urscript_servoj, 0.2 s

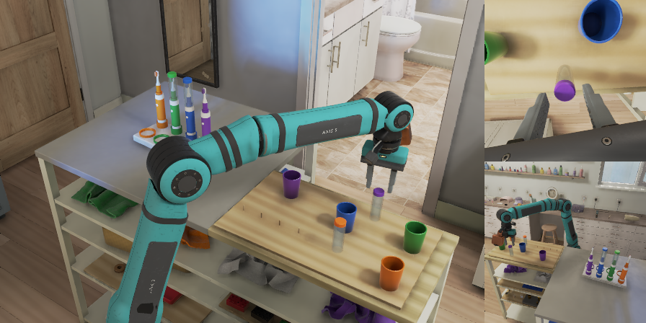R joints 36 14 79 0 87 -42, 655 -437 1004, 0 0 -100, -10 99 0, 46. Base. Camera -548 -732 1856, 72 43 -55, 51 -86 -1
servoj([0.6350, 0.2369, 1.3725, 0.0030, 1.5255, -0.7399])
rq_move(147)
set_base([0.000, 0.000, 0.0000])

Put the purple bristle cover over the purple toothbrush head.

servoj([0.6352, 0.2349, 1.4382, 0.0031, 1.4624, -0.7402])
